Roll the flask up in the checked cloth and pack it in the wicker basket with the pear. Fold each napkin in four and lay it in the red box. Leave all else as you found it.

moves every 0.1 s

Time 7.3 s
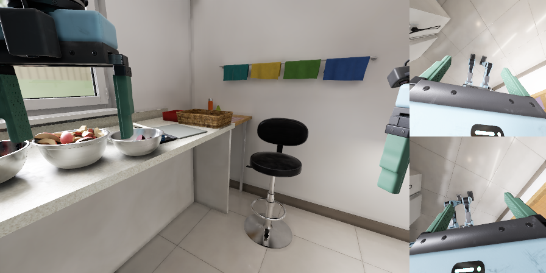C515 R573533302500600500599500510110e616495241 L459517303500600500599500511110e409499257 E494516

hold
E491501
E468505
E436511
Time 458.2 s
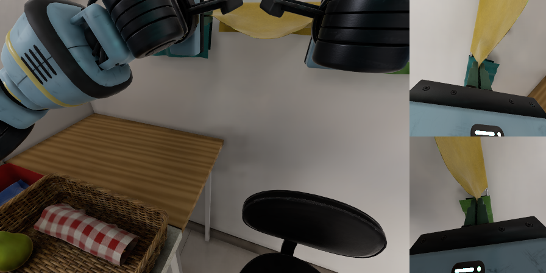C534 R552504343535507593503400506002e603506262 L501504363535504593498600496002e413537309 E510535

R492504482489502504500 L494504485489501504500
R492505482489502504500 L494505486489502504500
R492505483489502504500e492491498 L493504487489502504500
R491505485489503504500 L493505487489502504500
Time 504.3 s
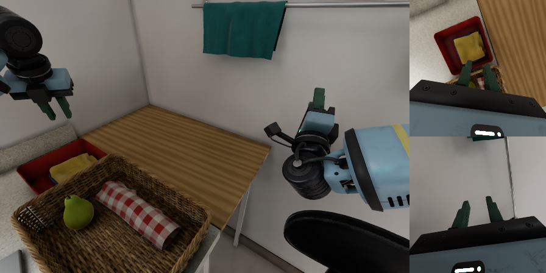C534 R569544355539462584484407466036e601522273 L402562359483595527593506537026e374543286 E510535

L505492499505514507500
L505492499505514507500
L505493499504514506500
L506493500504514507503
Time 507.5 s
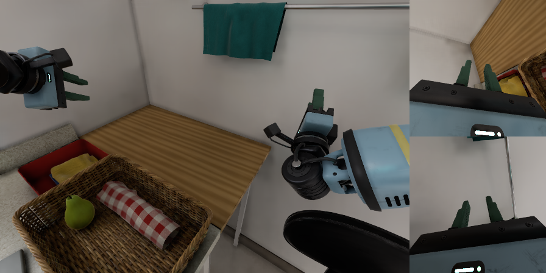C534 R569545356539462584484407466036e600523274 L422545364514553584507584446029e361546270 E510535

L505498503503506506500
L504497503503505507500
L504497504504505506500
L504498504504504506500
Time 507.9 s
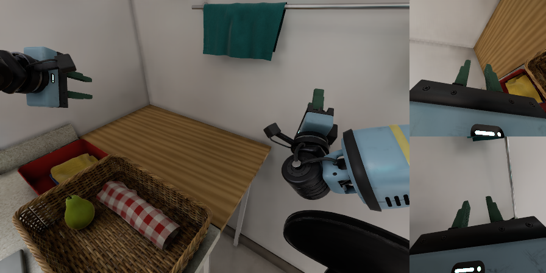C534 R569545356539462584484407466036e600523274 L424544365516549585495587451032e362546270 E510535

L503498504503503506500
L503497505503502505500
L503497505503501504500
L503498505503501504500
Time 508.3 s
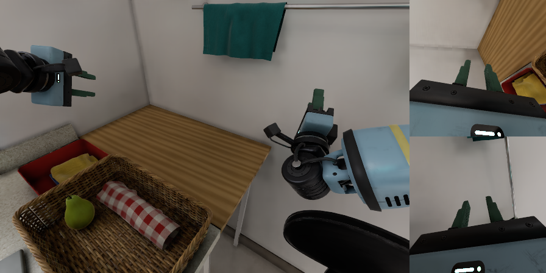C534 R569545356539462584484407466036e600523274 L425543367515547587487588455032e363546272 E510535

L502497507505500504500
L502496510506500502500
L502496512508500501500
L500496515509500500500
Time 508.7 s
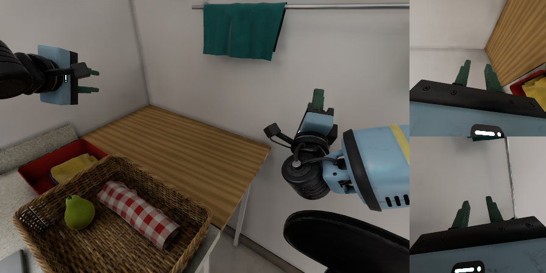C534 R569545356539462584484407466036e600523274 L426541371514539591484591463032e364547274 E510535

L499496517511499498500e501502502
L499495519512499497500e501502502
L499494521513499497500
L499493522515499496500
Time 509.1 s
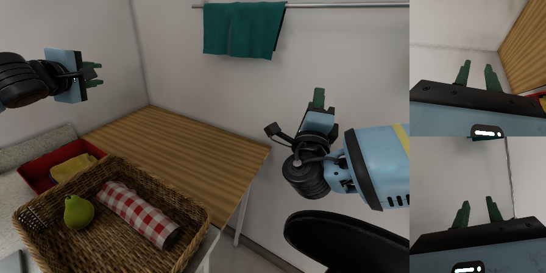C534 R569544355539462584484407466036e601522273 L426538379514522597488597479032e365548275 E510535

L498496524515499495500
L497495525516499495500
L497494525517498494500
L498494525517498494500
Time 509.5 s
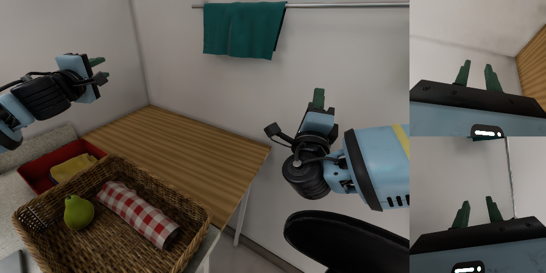C534 R569545355539462584484407466036e601522273 L425536392512494599498600506032e368553279 E510535

L497493525517497494500
L496494525517497493500
L496494525517497493500
L496495523515496493500
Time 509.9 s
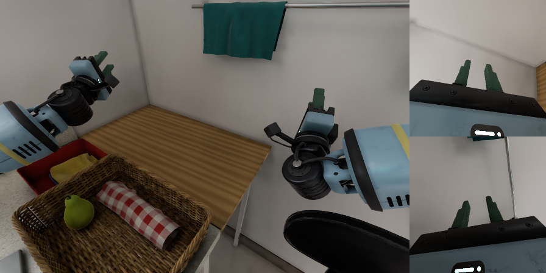C534 R569545355539463584484407466036e601522273 L423534403506469595507595530032e376564287 E510535

L497497516511497495500e520517514
L498498509508498497500
L498498504
hold
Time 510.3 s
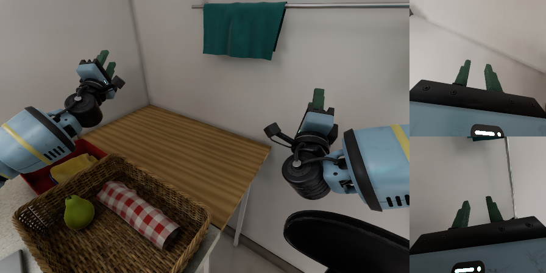C534 R569545355539462584484407466036e600522273 L423533407502460592511591539032e383570291 E510535

hold
hold
B500500499
B500500491
B500500476
